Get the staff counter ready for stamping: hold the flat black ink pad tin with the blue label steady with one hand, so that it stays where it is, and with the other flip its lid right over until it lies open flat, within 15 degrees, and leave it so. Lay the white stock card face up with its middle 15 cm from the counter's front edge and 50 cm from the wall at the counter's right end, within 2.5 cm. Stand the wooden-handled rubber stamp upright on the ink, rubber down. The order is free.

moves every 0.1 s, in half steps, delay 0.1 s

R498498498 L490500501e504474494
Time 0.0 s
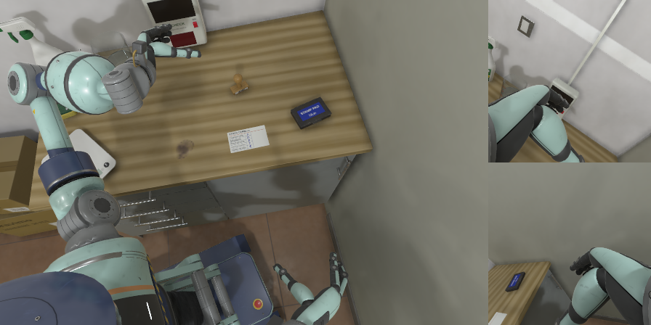C566 R516662264479561576598511518096t515488623i521606624m504606625r487607622e525679162 L450627384568544558566495425096t515512623i521394624m504394625r487393622e359633361

hold
Li501500500r500511501
R496498500 Li502500500m501500500r500542494
Li502500500m502500500r502563467
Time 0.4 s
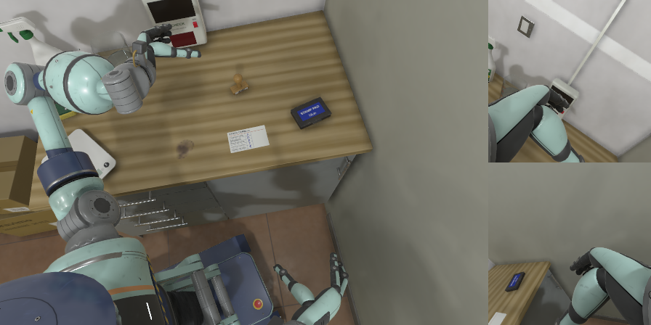C566 R516662264479561576598511518096t515488623i521606624m504606625r487607622e525679162 L450627384568544558566495425096t515512623i522395624m504394625r487412622e358632360

Lr503549448
Lr502521457
Lr501502478
Lr500499492
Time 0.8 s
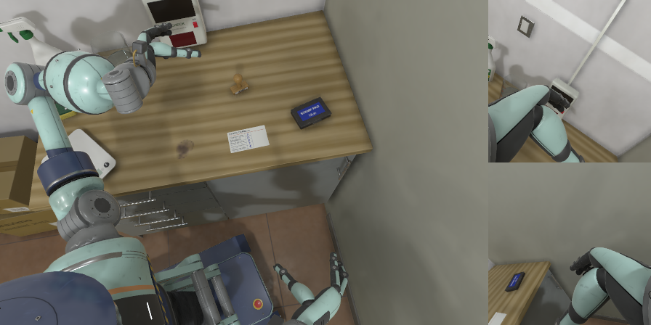C566 R516662264479561576598511518096t515488623i521606624m504606625r487607622e525679162 L450627384568544558566495425096t515512623i523394624m506394625r490460571e358632360

hold
Rt507504501i500503499m500501500
Rt537527501i501509496m500509499r500504499
Rt557557487i503525486m500522495r499513495
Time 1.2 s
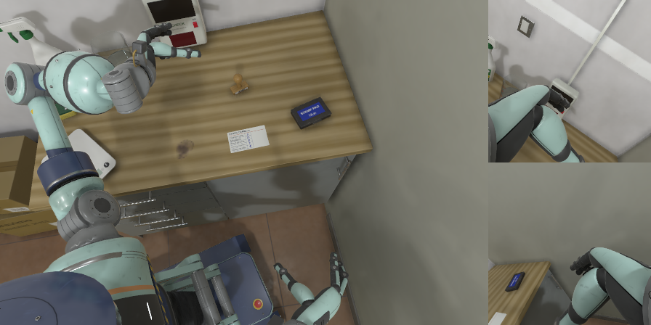C566 R516662264479561576598511518096t529496625i521609623m504609625r487608621e525679162 L450627384568544558566495425096t515512623i523394624m506394625r490460566e358632360

Rt548581466i505530479m500538483r497528485
Rt508585454i504527478m500534480r496530480
Rt485559465i503515485m501520484r496520485
Rt480529483m501508492r498510491
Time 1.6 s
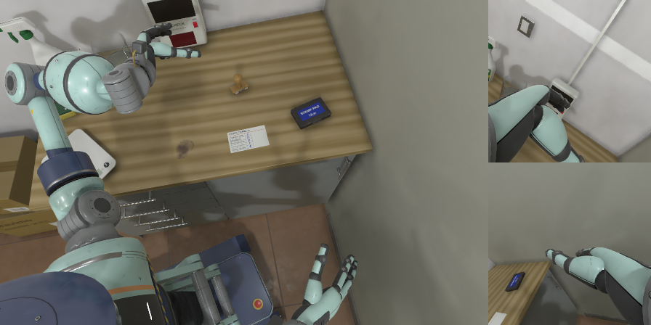C566 R516662264479561576598511518036t570593580i526639602m504650606r483640602e525679162 L450627384568544558566495425096t515512623i523394624m506394625r490460566e358632360

Rt488509496r499504495
Rt493504498 Li500501500
R497502512504502504500 L497506512500504498500t500499500m500501500
R500510534509504512500 L512512531502512498500e508512506
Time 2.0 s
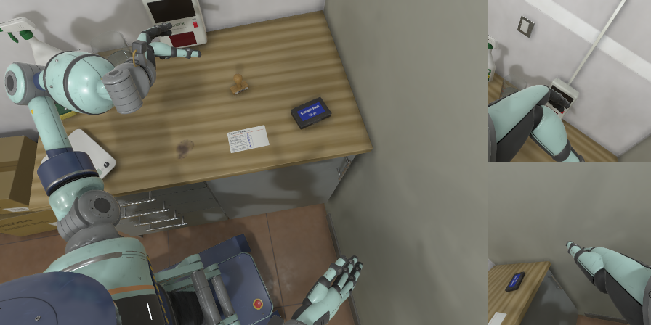C566 R516662265479561577598511518029t557603575i527640601m505653602r482644598e525679162 L450627384569544558566495425096t515512623i523395624m506394625r490460566e358632360

R501516550511504517500 L520522537504516496500e500516504
R503516550511504517500 L518528533506518496500
R502514542511504517500 L515532523506518496500
R500512538511504517500 L513532519506518496500
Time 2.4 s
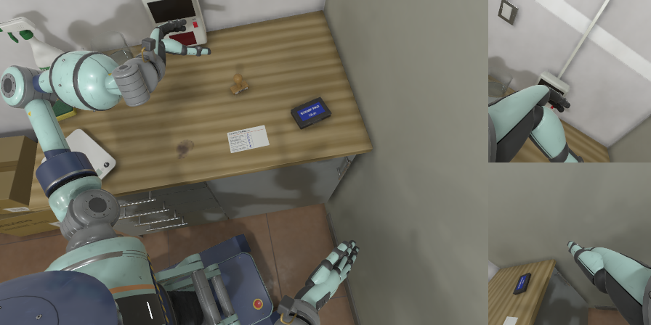C566 R518664275475552582596521516028t556604574i527640601m505653602r482644597e525684168 L456632391576541551557495418096t515511623i523396624m506395625r490460566e355633359

R502514548515504519500 L521546519506520496500
R507520566519506525500 L533568522506526496500
R510526581521508529500 L541586516506528498500
R508524583522508531500 L544590504506526500500
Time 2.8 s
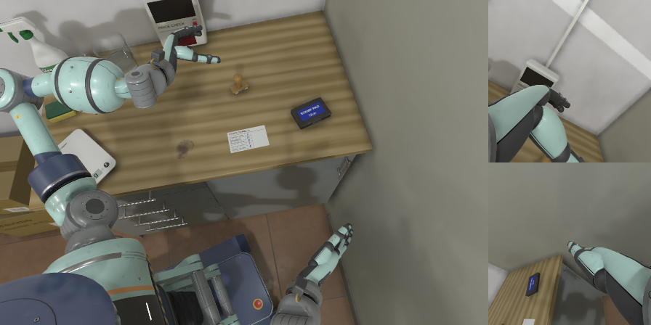C566 R519668286470538588592535516028t556604574i527640601m505653602r482644597e522691176 L463644395584537539543498410096t515511623i523396624m506395625r490460566e349630354

R508522579524508531500i500503496 L547588490506524502500
R508520577524508531500 L547584478504520504500
R510520577522508531500 L551580475504516508500
R510520577522508531500e459542562 L557576475503512510500
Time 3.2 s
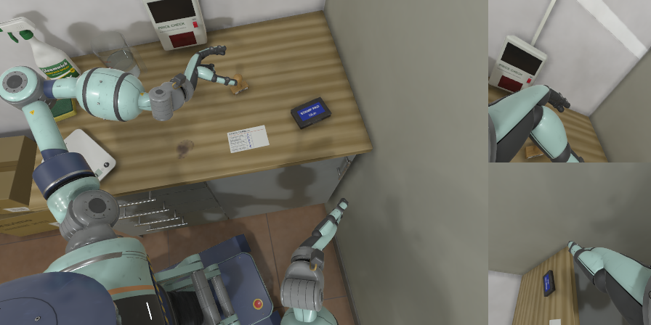C566 R521672304469515594583552519028t556604574i526640601m505653602r482644597e516701188 L473662392588538527528502404096t515511623i523396624m506395625r490460566e354635358

R512520577522508533500e465530556 L565570481501508512500
R512520575522508533500e482510545 L571564488501504514500
R512520573522508531500e498492536 L577560490501500516500
R514520573522508531500e502486538 L579558488501498518500
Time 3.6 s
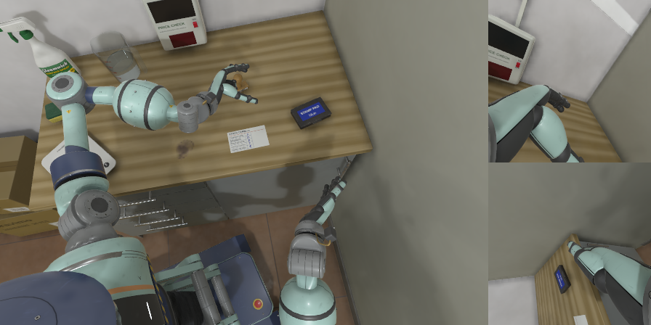C566 R525675320473493596569567525028t556604574i526640601m505653602r482644597e510707199 L488677389585547523523506403096t515511623i523396624m506395625r490460566e368652367

R516518573522508531500e492490548 L583554486501496518500
R516518575522508531500e477500559 L585552486499494520500e639612493
R516518575522508531500e467504568 L585552484499494520500e639594481
R516520575522508533500e466496572 L583552484501494520500e635574475
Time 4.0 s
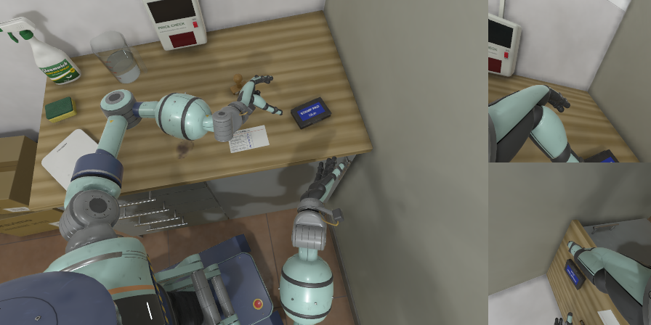C566 R529679336481471594554577534028t556604574i526640601m505653602r482644597e507707208 L506689387577558526526509404096t515511623i523396624m506395625r490460566e391674369

R514520571520508531500e483480565 L577546484501494518500e624552470
R515516565519508527500e499462556 L569540485501494516500e610536469
R513512553515506523500e508458546 L553532489501496512500
R508508536511504517500e508462538 L536522494500496508500
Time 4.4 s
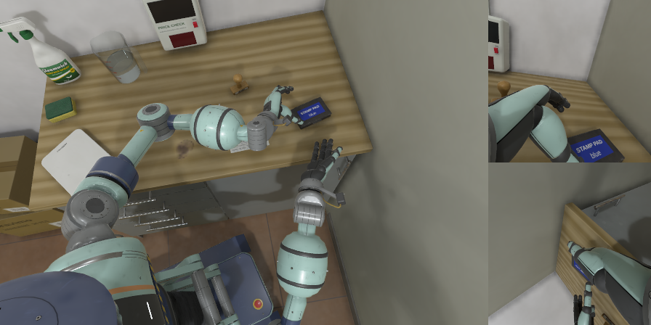C566 R534683351494455589539581543028t556604574i526640601m505653602r482644597e501706220 L521699384567568529528513405096t515511623i523396624m506395625r490460566e413685365

R501506520505502510500e507470524 L518512497500498504500
R496498508e509476514
R492498500500500500500e510482508 L498498498500500500500
R492498498e510484506
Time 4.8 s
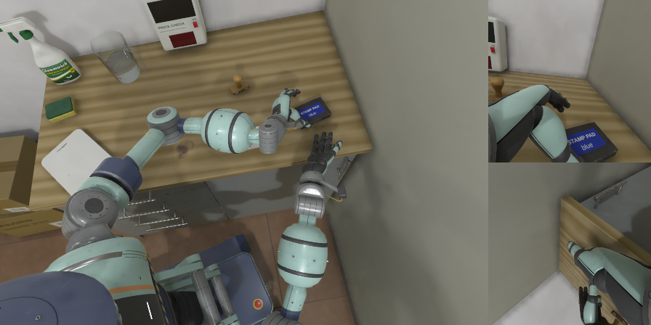C566 R536684355498451587534582546028t556604574i526640601m505653602r482644597e501702225 L525702384565570530529514405096t515511623i523396624m506395625r490460566e420687362

R492496498500500500500e510482504
Re512482505
hold
hold
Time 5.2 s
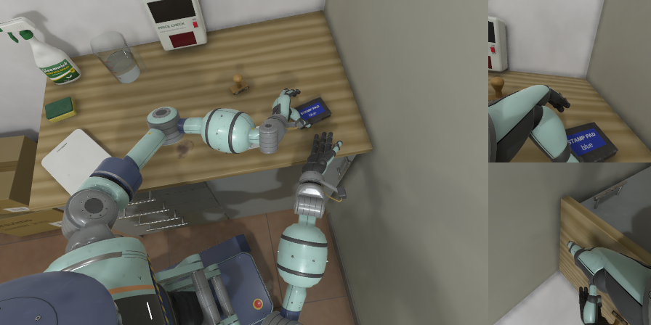C566 R536684355499451587534582546028t556604574i526640601m505653602r482644597e501703225 L525702384565570530529514405096t515511623i523396624m506395625r490460566e420686362

hold
hold
R490496497 L494496498
R488496497
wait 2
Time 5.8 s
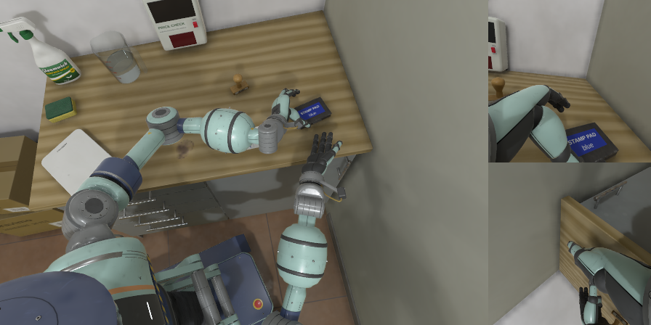C566 R535683355498451587535582546028t556604574i526640601m505653602r482644597e501703225 L525702383565570530529514405096t515511623i523396624m506395625r490460566e420686362

hold
hold
hold
hold
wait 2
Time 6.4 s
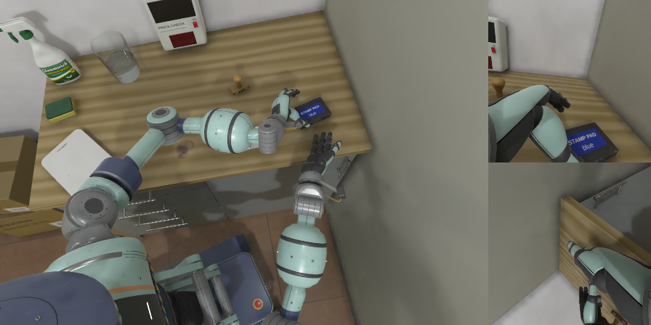C566 R535683355498451587535582546028t556604574i526640601m505653602r482644597e501703225 L525702383565570530529514405096t515511623i523396624m506395625r490460566e420686362

hold
hold
hold
hold
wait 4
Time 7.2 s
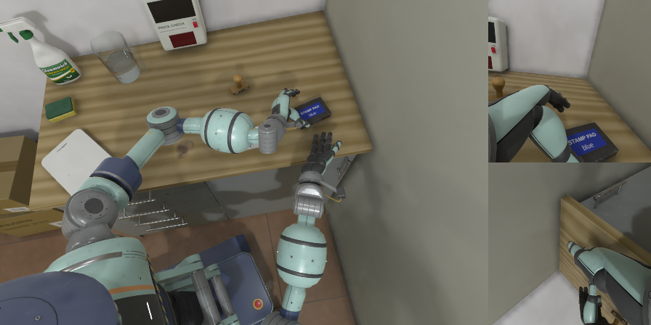C566 R535683355498451587535582546028t556604574i526641601m505653602r482644597e501703225 L525702383565570530529514405096t515511623i523396624m506395625r490460566e420686362

hold
hold
hold
hold
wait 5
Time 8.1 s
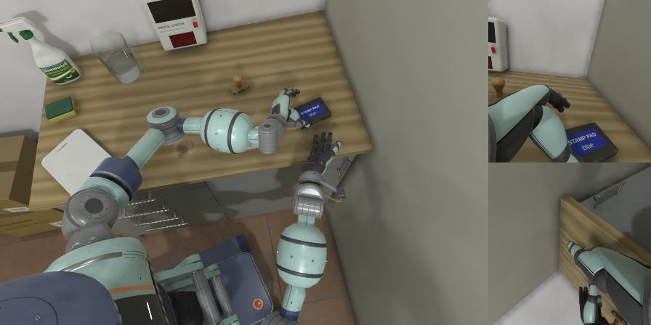C566 R535683355498451587535582546028t556604574i526641601m505653602r482644597e501703225 L525702383565570530529514405096t515511623i523396624m506395625r490460566e420686362

hold
hold
hold
hold
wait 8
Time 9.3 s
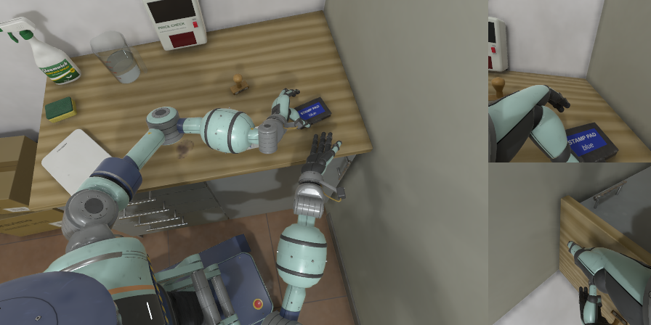C566 R535683355498451587535582546028t556604574i526641600m505653602r482644597e501703225 L525702383565570530529514405096t515511623i523396624m506395625r490460566e420686362

hold
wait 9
Ri500503497
hold
hold
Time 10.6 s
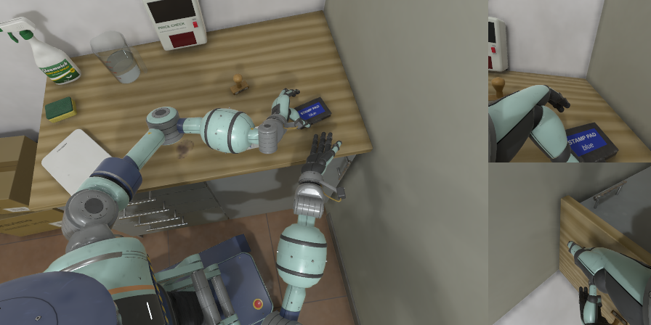C566 R535683355498451587535582546029t556604574i526642599m505653602r482644597e501703225 L525702383565570530529514405096t515511623i523396624m506395625r490460566e420686362

hold
hold
hold
hold
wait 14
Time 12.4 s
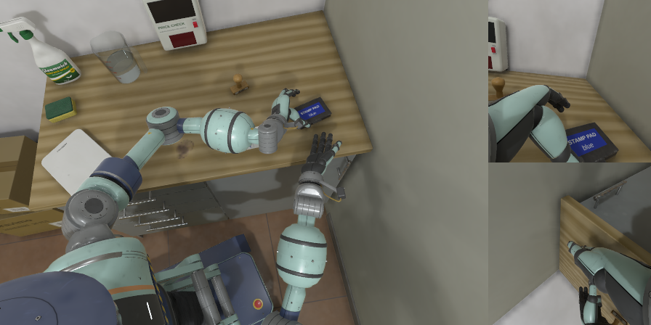C566 R535683355498451587535582546030t556604574i526644597m505653602r482644597e501703225 L525702383565570530529514405096t515511623i523396624m506395625r490460566e420686362

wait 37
R492500502 L500512494498500500500t500492501i500507501m500504500
R494502506e517472511 L504526492m500505500
R493504512e519466513 L502534492498500500500t500494501m500505500
R497504512e519464515 L500532496m500505500
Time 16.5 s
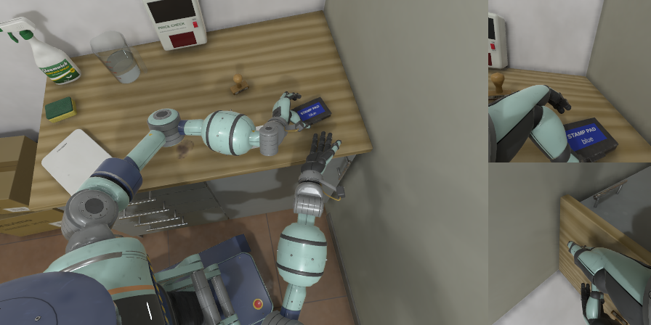C566 R535684356498451587535582546030t556604574i526644597m505653602r482644597e501702225 L526705382565570529529513405089t515504624i523402625m506399625r490460566e420688362

R493504514e517462517 L498528498
R493504514e517460517 L498520498t500498500i501502500m500501500
R493504512 L496512498t500495500i501506500m501503500
R494504508 L496508498t500492500i500508500m501507500
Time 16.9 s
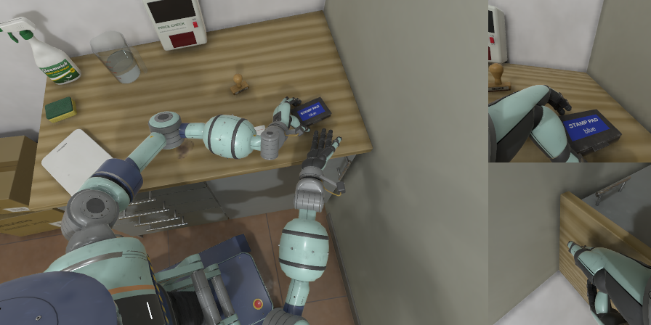C566 R536685360498451587535582546030t556604574i526644597m505653602r482644597e503698227 L526711382565570529529513405084t515502624i524404625m506403625r490460566e420690361

R492502508 L498506500t499489500i500510500m500510500
R492502508e513462515 L498508500t499488500i500501500m500510500
R492504506e517460511 L498510498t498500500i500499500m500510500
L498510498t498494500i499505500m500502500
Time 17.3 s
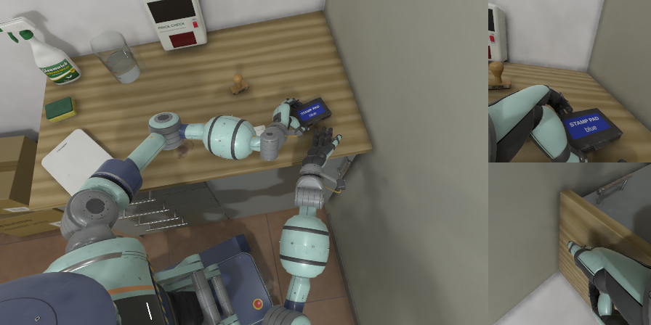C566 R536686362498451587535582546030t556604574i526644597m505653602r482644597e503695229 L526712382565570529529512405071t518496624i524409625m507411625r490460566e420691360

Lt498481499i499513500m499507499r500500498
R490500499 Lt498469497i499518500m499513498r500500497
Lt498466496i498519500m499515498r500500497
Lt498466495i498520499m500517497r500500497
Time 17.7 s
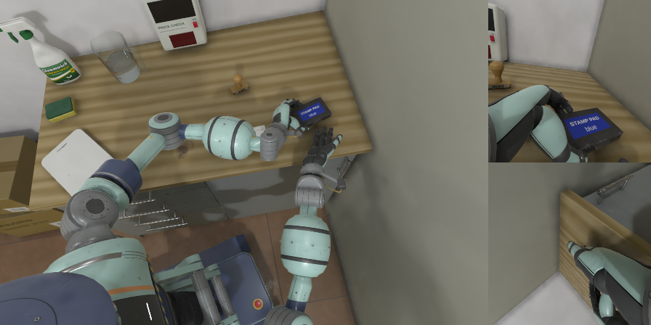C566 R537686362498451587535582546030t556604574i526644597m505653602r482644597e504694229 L526712382565570529529512405068t518494624i525410625m506412625r490459564e419691360

L498510500r500500497
Lr500500497
R490502499 Li497515499m500518497r500499497
R492504502
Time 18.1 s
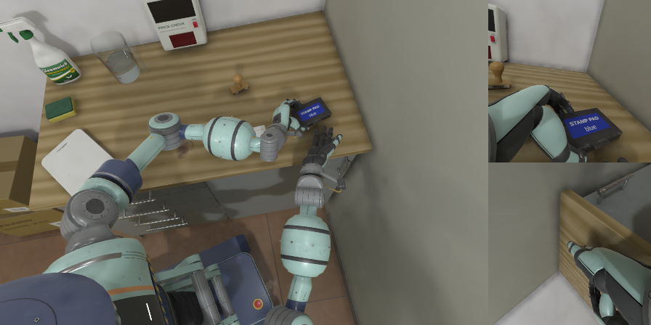C566 R536686362498451587535582546030t556604574i526644597m505653602r482644597e504694230 L526712382566569530529513405065t518493625i526414625m506411625r490459559e419691360

Lr500499497
hold
hold
R492508506500498500500 Lr500499499
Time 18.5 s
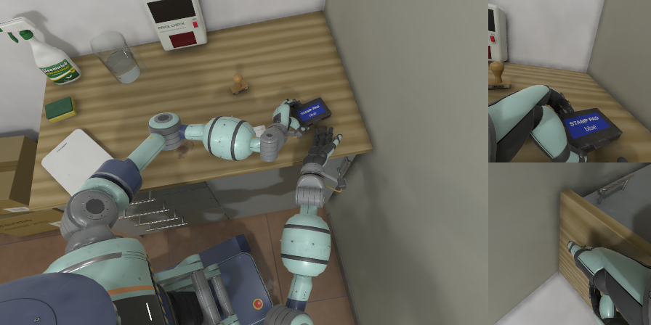C566 R537687362498451587535582546030t556604574i526644597m505653602r482644597e504693230 L526712382566569530529513405065t518493625i526414625m506411625r490458557e419691360

R493516512
R493512518 L498510502
R487506517
R485502517r500499501
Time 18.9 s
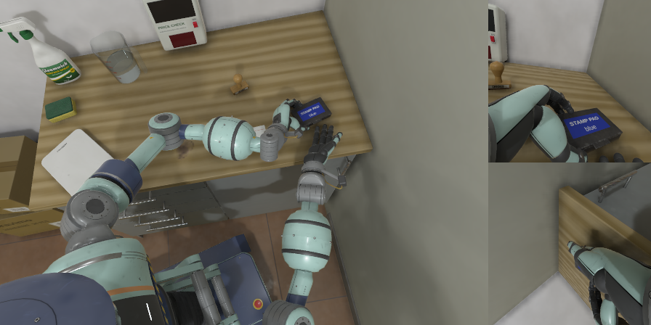C566 R537689366498451587534581547030t556604574i526644597m505653602r483644598e504690233 L526712382566569530529513405065t518493625i526414625m506411625r490457556e419691360

R485500513r500501500
R486498505
hold
Rr500501499
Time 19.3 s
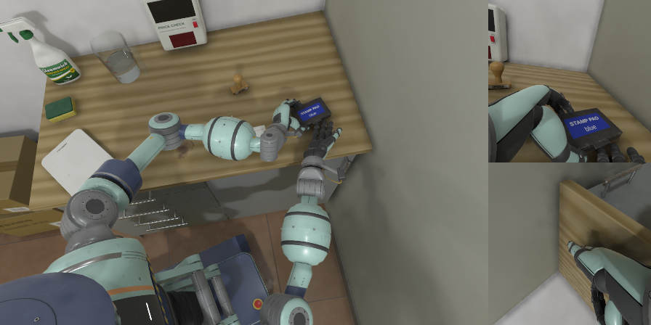C566 R537689369498451587534581547030t556604574i526644597m505653602r483645598e503686237 L526712382566569530529513405065t518493625i526414625m506411625r490457556e420691360

R484500495r500500499
Rr499500500
Rr499501498
hold
R484498495
R484494495
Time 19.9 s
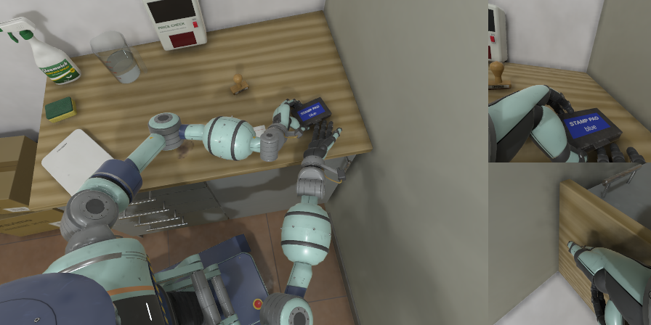C566 R537689369498451587534581547030t556604574i526644597m505653602r483644598e503686237 L526712382566569530529513405065t518493625i526414625m506411625r490457556e420691360

R484492495r499500500
R484488495
R484486495
R484484495 Lt498467495i496516499m501518497
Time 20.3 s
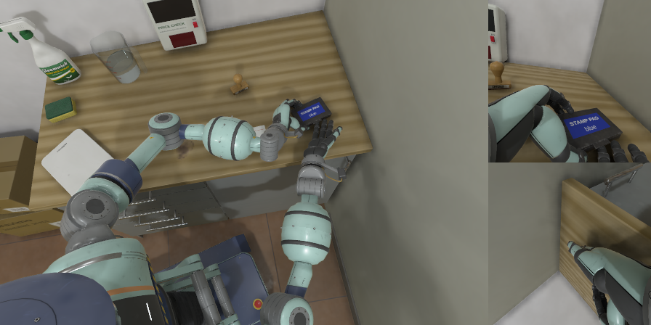C566 R537687369498451587534582547030t556604574i526644597m505653602r482646596e503685237 L526712382566569530529513405065t518493625i526414625m506411625r490457556e419691360

R482484495r500499502
R482482495r501499502
R482484495r502497504
R484484497
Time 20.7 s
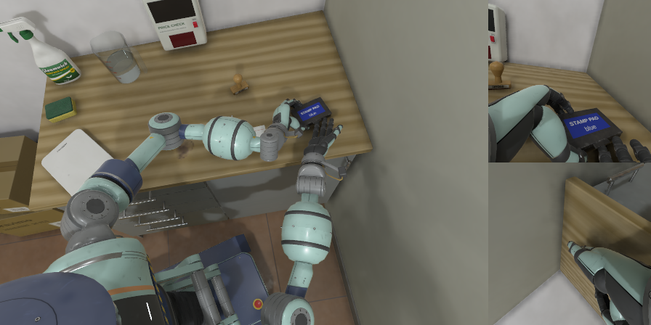C566 R537684369498451587534582546030t556604574i526644597m505653602r480650590e503685237 L526712382566569530529513405065t518493625i525414625m506411625r490457556e419691360

R482484497
R480486497r500492510
R480494497
Rr499493509
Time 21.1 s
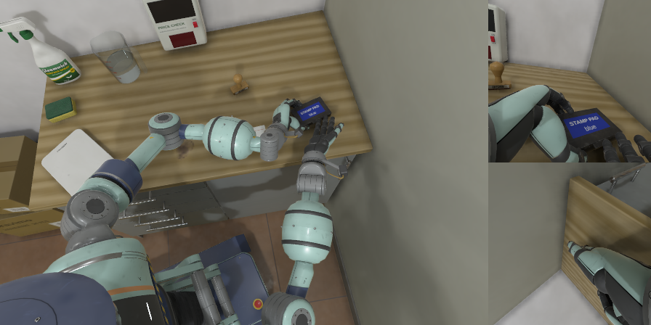C566 R537682369498452588535582546030t556604574i526644597m505653602r483649591e504684237 L526712382566569530529513405065t518493625i525414625m506411625r490457556e419691360

Rr499492510
Rr499491510
Rr499491511
R480494497r499490512
R480490499r499489512
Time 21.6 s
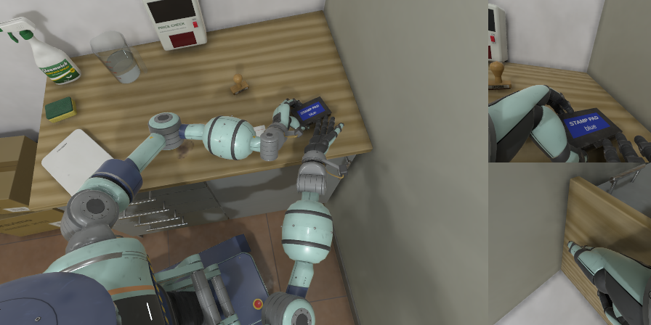C566 R537682370498452588535582546030t556604574i526644597m505653602r483649593e504684237 L526711382566569530529513405065t518493625i525414625m506411625r490457556e419691360

R478488501r498489512 Lt496467495i496516499m502519497
R478486501
R476484501r498488512 L498512498498502502500
R476484499r498487513
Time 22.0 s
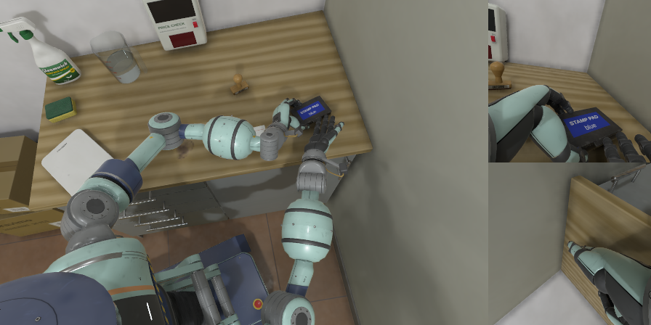C566 R537681370498453588535582545030t556604574i526644597m505653602r483648593e504683238 L526711382566569530530512405065t519492625i525413625m506411626r490457556e419691361

R476486499r498486514
Rr498485515 Lt493468494
Rr498485515
Rr498485515
Rr498484515 L500516496
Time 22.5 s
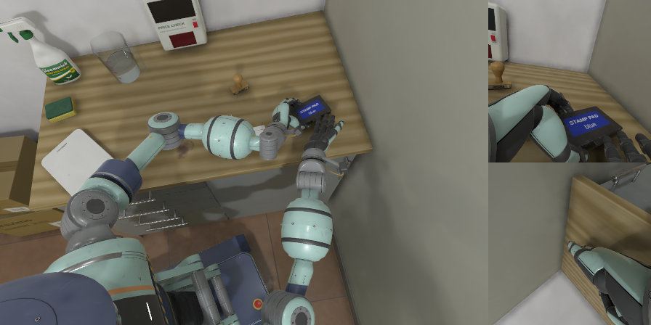C566 R537681370498453588536582544030t556604574i526644597m505653602r482648594e504683238 L526711383566569529530512405065t520491625i525412625m506410626r490457556e419691361

Rr498484516 L500518496
Rr498484516 L500520496t492470495i496519499
Rr498483516 L502524496
Rr499482517 L502528494
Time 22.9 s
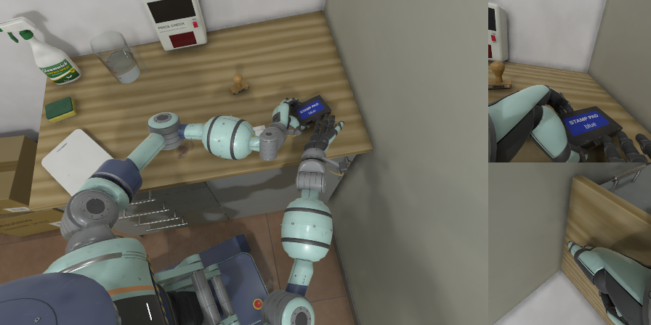C566 R537681370498453588536582545030t556604574i526644597m505653602r483645597e504683238 L526711382566569530530512405065t519491625i525412625m506409626r490457556e419691360

Rr498483515 L502528494t499469495i498518499m499519497
Rr497490508 L502530494
Rr496493505
Rr496496503
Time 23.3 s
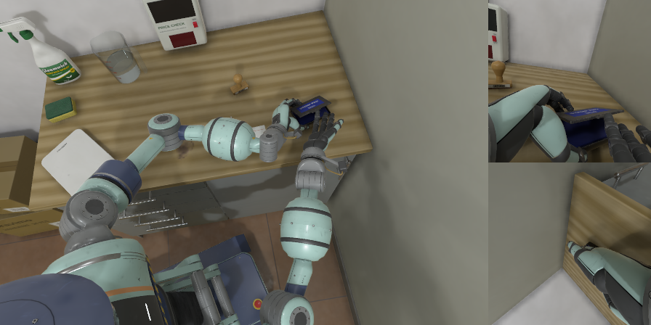C566 R536679371498452587536581546030t556604574i526644597m505653602r485629612e503683238 L526712382566568531530514406067t519491625i527409625m506409626r490457556e419691360

Rr495500500 L502528496
Rr495503498
R484506499r494505496
R480506507r494506495 L502522496
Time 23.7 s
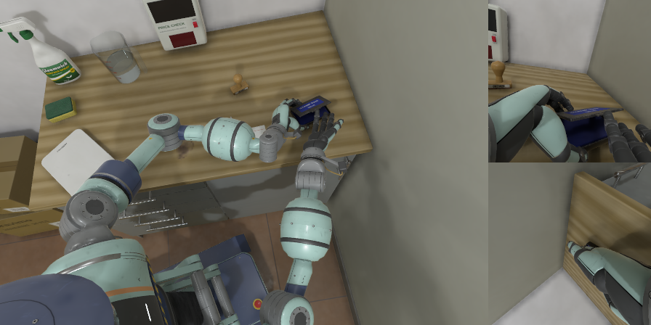C566 R536679370498451587535581546030t556604574i526644597m505653602r485630611e503682239 L526712382566568531530514406067t519491625i527409625m506409626r490457556e419691360

R475506515r494507494 L502516496
R473510517r493509492 L502510496
R473514515r492511490 L502506496
R476514509502498502500r490513488
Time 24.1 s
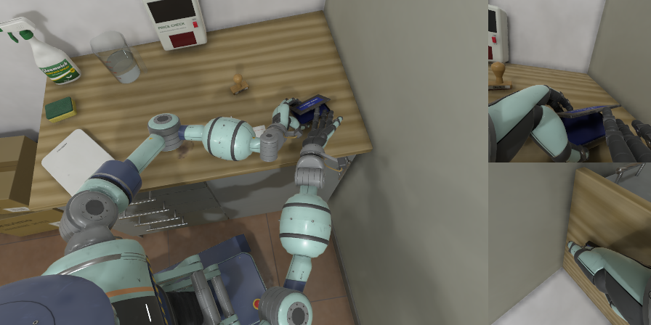C566 R536678373497452588535582546030t556604574i526644597m505653602r487628612e502680241 L526711383566569531530514406066t522490625i526408625m505409626r490457556e419691360

Rr489514487 Lt494471494m501520496
Rr495507491
Rr496505495
Rr497504495
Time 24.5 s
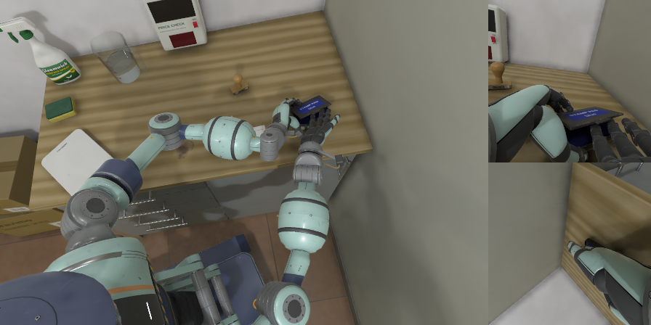C566 R535680375497452587534582546030t556604574i526644597m505654601r475647594e501678243 L526711382565569530530513405066t518491625i526410625m505409626r490457556e420691360

Rm500499501r505499502
Rr508497505 L500504496t499484499i499509500m501510499
Rm500499501r504496504 L500498496t500499500i499500500m500500501
Rr504500500 L500494496t500501500i500499500m500499500
